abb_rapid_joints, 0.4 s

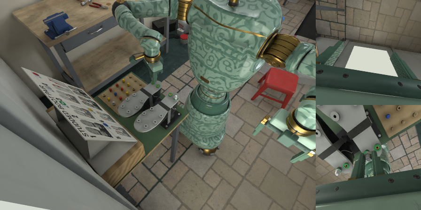R joints 104 39 -89 122 130 -111 -44, 412 -134 195, 0 0 -100, -30 -95 1, 17. L joints 151 77 -122 111 153 -129 80, 407 412 307, 0 0 -100, 0 100 0, 110. Torso joints 268. Base. Camera 804 332 830, -38 -43 -82, -73 69 -2
T_ROB_R: MoveAbsJ [104.2,39.0,-89.3,121.5,130.5,-111.5,-43.7], vmax, fine, tool0;
T_ROB_R: g_MoveTo 16.5;
T_ROB_L: MoveAbsJ [151.4,76.9,-121.9,111.2,152.9,-129.3,79.7], vmax, fine, tool0;
T_ROB_L: g_MoveTo 110.0;
Set_torso [268.4];
Set_base [0.0,0.0,0.0];

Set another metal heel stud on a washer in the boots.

T_ROB_R: MoveAbsJ [102.7,23.8,-87.7,117.0,129.8,-111.9,-50.6], vmax, fine, tool0;
T_ROB_R: g_MoveTo 0.3;
T_ROB_L: MoveAbsJ [151.4,76.9,-121.9,111.2,152.9,-129.3,79.6], vmax, fine, tool0;
